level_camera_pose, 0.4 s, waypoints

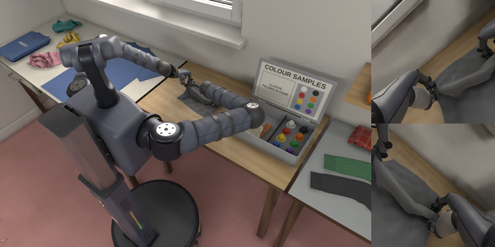R 52 992 998, -3 100 -2, 59 3 81, 19, tips 15 33 123, 23 66 124, 6 66 124, -10 40 60, -21 39 54. L -98 952 1130, 8 100 5, -69 9 -72, 0, tips 17 -43 122, 23 -57 125, 7 -56 124, -10 -43 56, -22 -42 51. Base. Camera 1006, -8 75 66, 99 11 0
R513748499497600498559503581019t500500500i500500500m500500500r500500500l500500500 L475738533508600505431509428000t500500500i500500500m500500500r500500500l500500500 B500500500

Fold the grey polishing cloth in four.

R514748500497600498559504581013t500505499i500496500m500496500r500502500l500501500 L476738533t502479490i499511496m499511495l501501500
